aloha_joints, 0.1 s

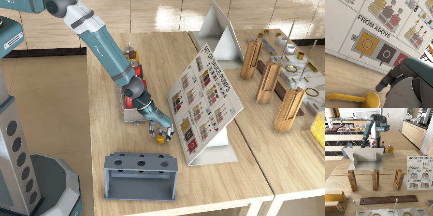R joints 95 75 66 2 0, 18 -698 828, 0 1 -100, -8 -100 -1, 27, tips 15 17 124, 15 76 125, 6 43 75. Torso joints 759. Base. Camera -869 -882 1723, 75 16 -64, 26 -96 7
[1.652, 1.315, 1.157, 0.031, -0.006, 0.28, 0.015, 0.017, 0.124, 0.015, 0.076, 0.125, 0.006, 0.043, 0.075, 0.759, 0.000, 0.000, 0.000]

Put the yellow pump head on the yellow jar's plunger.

[1.652, 1.333, 1.143, 0.026, -0.006, 0.28, 0.015, 0.018, 0.124, 0.015, 0.076, 0.125, 0.006, 0.043, 0.075, 0.759, 0.000, 0.000, 0.000]
